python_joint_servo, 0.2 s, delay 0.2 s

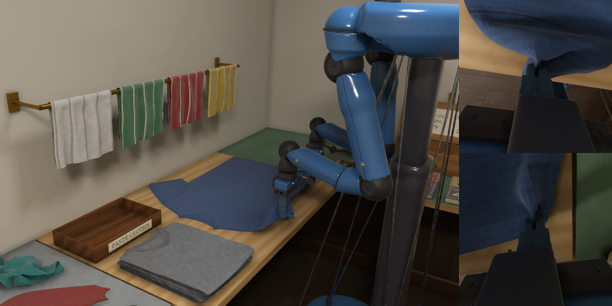R joints 18 -15 115 0 -100 -17, 326 -296 35, 0 0 -100, -1 -100 0, 3. L joints -12 -30 131 0 -99 12, 256 180 67, 4 0 -100, -1 -100 0, 4. Torso joints 736. Base. Camera -316 1478 769, 50 -80 -33, -85 -53 2
right.servo_j([0.313, -0.268, 2.013, -0.003, -1.742, -0.305])
right.gripper.move(0.003)
left.servo_j([-0.211, -0.518, 2.279, -0.007, -1.727, 0.203])
left.gripper.move(0.004)
torso.move(0.736)
base.move(0.000, 0.000, 0.000)

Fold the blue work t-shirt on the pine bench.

right.servo_j([0.292, -0.222, 2.026, -0.001, -1.793, -0.292])
right.gripper.move(0.000)
left.servo_j([-0.186, -0.419, 2.333, -0.013, -1.842, 0.174])
left.gripper.move(0.002)
